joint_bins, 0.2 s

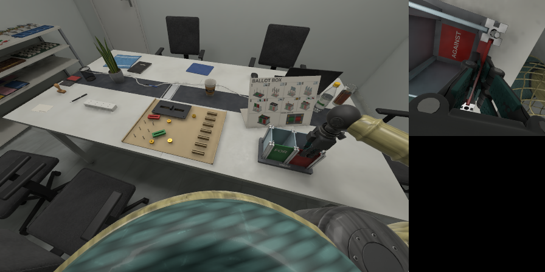R joints 99 114 75 134 -98 -89 -39, 356 -576 128, 0 -1 -100, -86 50 -1, 3. Torso joints 618. Base. Head -15 51. Camera 124 -21 710, 61 -16 -78, -26 -97 0

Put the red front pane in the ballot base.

128 128 128 128 128 128 128 57 128 128 128 128 128 128
